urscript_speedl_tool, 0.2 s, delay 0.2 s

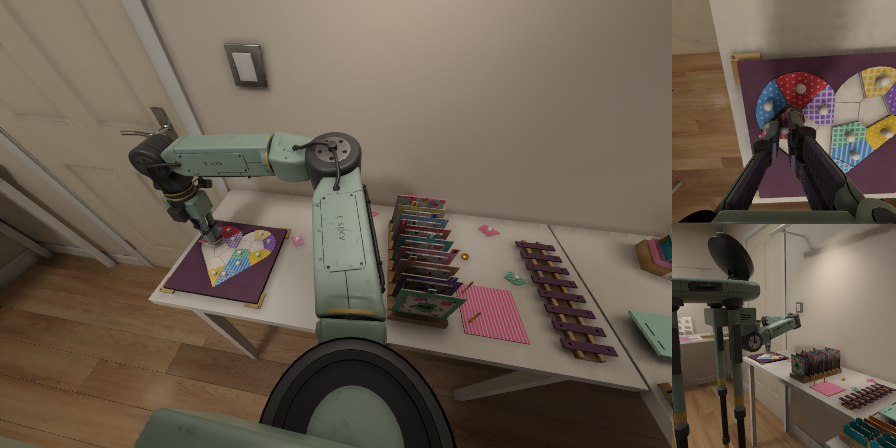R -358 490 403, 0 100 0, 97 0 -22, 9. Base. Head 10 48. Camera 538, 0 74 67, 100 0 0

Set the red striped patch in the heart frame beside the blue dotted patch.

speedl(in_tool([0.000, 0.000, 0.000, 0.00, 0.00, 0.00]), a=5)
rq_move(243)
set_base([0.000, 0.000, 0.00])
set_head([0.00, 0.00])
